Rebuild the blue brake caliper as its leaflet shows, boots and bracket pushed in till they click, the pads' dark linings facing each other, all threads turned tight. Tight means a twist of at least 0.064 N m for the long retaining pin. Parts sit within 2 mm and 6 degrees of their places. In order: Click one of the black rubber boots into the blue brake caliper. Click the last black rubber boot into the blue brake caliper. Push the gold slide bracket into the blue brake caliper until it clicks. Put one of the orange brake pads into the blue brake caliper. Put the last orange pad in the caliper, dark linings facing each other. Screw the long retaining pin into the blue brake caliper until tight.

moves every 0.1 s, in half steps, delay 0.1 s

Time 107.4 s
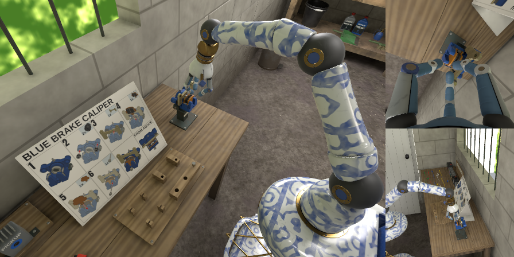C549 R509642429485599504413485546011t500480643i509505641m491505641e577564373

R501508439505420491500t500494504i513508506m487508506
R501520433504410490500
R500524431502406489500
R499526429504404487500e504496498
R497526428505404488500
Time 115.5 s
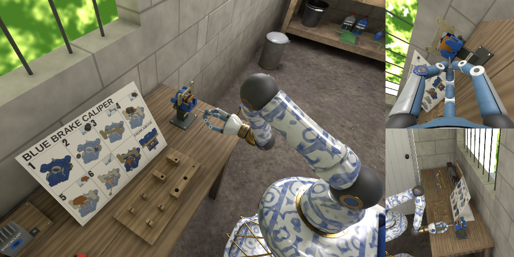C549 R523663418414499551500600500007t500489646i510507647m490506646e547590368

Rt499511495
hold
hold
R499502501
R499504507499500499500
R498506511500498497500
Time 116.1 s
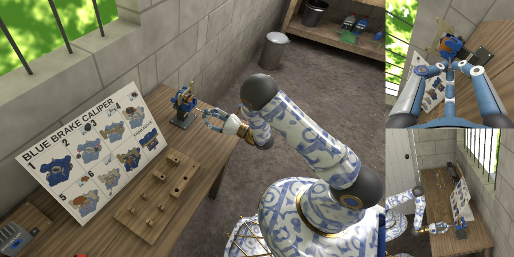C549 R522664419414500551500600500007t500489647i510507647m490506646e547590369

R497506516500498497500
R495506514499498499500
R494504513499498499500
R491502510t499511494m512495494
R489500506
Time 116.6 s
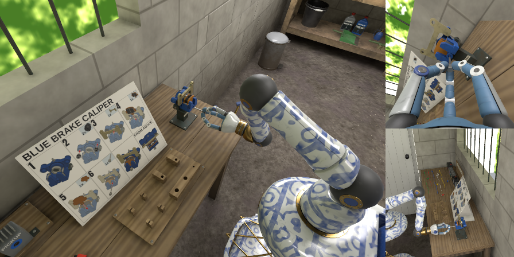C549 R521665423413501550501600499007t500489647i510507647m490506646e547591370

R492500503
R495498503
R496498502t499510495i484490490
Rt499510495
Rt499511495
